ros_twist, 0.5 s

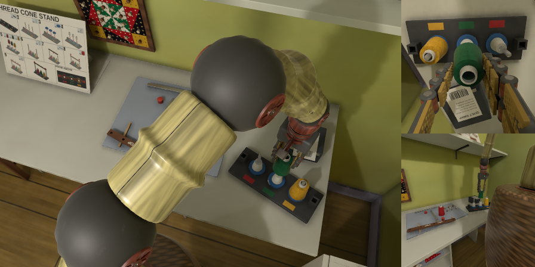R 366 -464 1025, 1 1 -100, 70 72 2, 43. Base. Camera -16 -197 1931, 49 -2 -87, -13 -99 -4

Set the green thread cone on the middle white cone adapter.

twist: {linear: {x: 0.000, y: -0.002, z: -0.144}, angular: {x: 0.00, y: 0.00, z: 0.00}}
gripper: {position: 0.034}
cmd_vel: {linear: {x: 0.000, y: 0.000}, angular: {z: 0.000}}
